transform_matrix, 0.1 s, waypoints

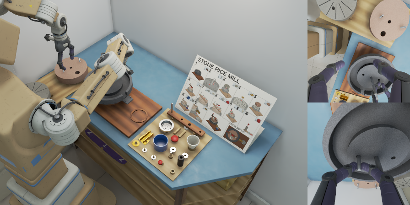R 548 -66 144, 6 40 -91, -99 17 1, 4, tips 0 -10 146, 0 11 147. L 410 89 258, 0 1 -100, 97 23 0, 61, tips 0 39 146, 0 -39 146. Base. Camera -296 -808 1229, 55 33 -77, 51 -86 0
right matrix: -0.158 -0.986 0.056 0.548 -0.899 0.167 0.404 -0.066 -0.408 0.014 -0.913 0.144; gripper: 0.004; thumb: 0.000 -0.010 0.146; index: 0.000 0.011 0.147
left matrix: -0.232 0.973 -0.004 0.410 0.973 0.232 0.006 0.089 0.006 -0.003 -1.000 0.258; gripper: 0.061; thumb: 0.000 0.039 0.146; index: 0.000 -0.039 0.146
base: 0.000 0.000 0.000

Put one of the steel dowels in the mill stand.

right matrix: -0.156 -0.986 0.067 0.549 -0.901 0.170 0.399 -0.067 -0.404 0.001 -0.915 0.133; gripper: 0.000; thumb: 0.000 -0.002 0.143; index: 0.000 -0.002 0.142
left matrix: -0.222 0.975 -0.003 0.410 0.975 0.222 0.003 0.090 0.004 -0.003 -1.000 0.258; index: 0.000 -0.038 0.146
base: 0.001 0.000 0.001
